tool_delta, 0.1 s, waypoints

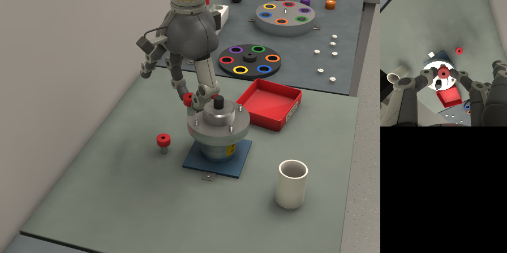R -12 542 808, 0 100 0, -56 0 83, 23, tips 0 -25 175, 30 114 165, 0 22 177, -30 113 167. Camera 711, -1 61 79, 100 2 0

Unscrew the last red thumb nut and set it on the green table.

R524520517500500512485t500513495i500492505m500479492r500497502
